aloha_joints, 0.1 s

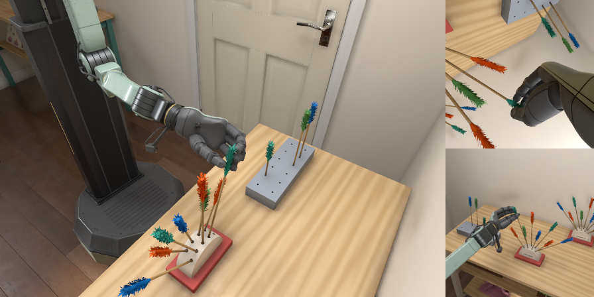R joints 9 0 101 -132 27 22, 713 -51 1026, 91 -39 11, 41 84 -35, 12, tips 19 40 149, 28 71 150, 5 72 150, -17 70 145. Torso joints 724. Base. Camera 1019 -400 1492, -50 54 -68, 73 68 1
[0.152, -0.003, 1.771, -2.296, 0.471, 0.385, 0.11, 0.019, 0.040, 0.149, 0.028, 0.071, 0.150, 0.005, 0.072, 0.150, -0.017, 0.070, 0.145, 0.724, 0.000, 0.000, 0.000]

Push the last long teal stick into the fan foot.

[0.158, -0.002, 1.759, -2.270, 0.468, 0.357, 0.00, 0.019, 0.044, 0.148, 0.027, 0.069, 0.150, 0.005, 0.072, 0.150, -0.016, 0.069, 0.145, 0.724, 0.000, 0.000, 0.000]
